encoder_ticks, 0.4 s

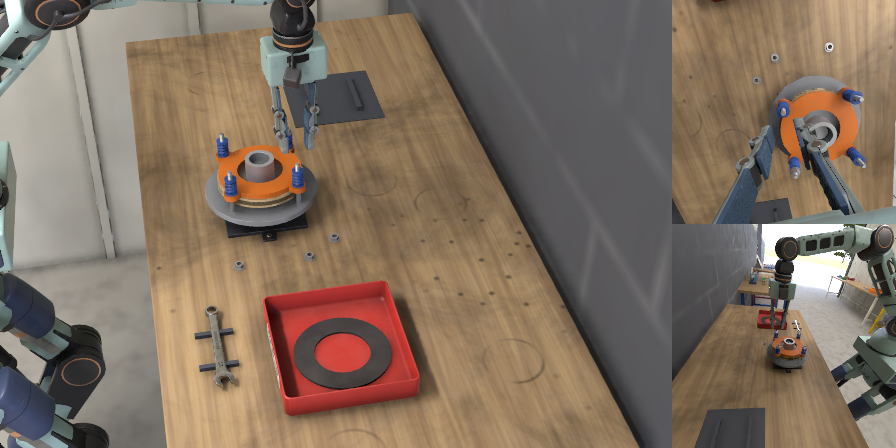R joints 31 37 43 78 -25 75 98, 586 -41 174, 0 1 -100, -100 -8 0, 30. Torso joints 329. Base. Camera 363 -1563 1231, 14 76 -63, 98 -19 -1
2404,2473,2540,2930,1764,2900,3161,30,329,0,0,2048

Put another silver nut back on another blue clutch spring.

2532,2546,2620,2893,1677,2924,2618,30,329,0,0,2048
